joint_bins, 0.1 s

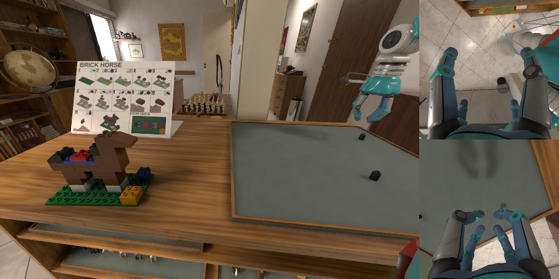R joints 38 111 -80 76 -54 57 -94, 242 -745 931, 1 0 -100, -52 -85 -1, 27, tips 0 -20 123, 20 0 123, 0 20 123, -20 0 123. L joints 128 88 -79 107 -47 115 -35, 305 326 1308, 0 0 -100, 0 -100 0, 126, tips 0 73 123, 73 0 123, 0 -73 123, -73 0 123. Torso joints 472. Base. Head -35 28. Camera 151 -53 1094, 72 -51 -46, -58 -82 0

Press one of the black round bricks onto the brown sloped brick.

124 122 126 113 136 129 119 55 128 128 128 128 128 128 128 128 128 128 128 128 128 128 128 128 128 128 128 255 128 128 128 128 128 128 128 128 128 128 128 128 128 128 128 128 128 128
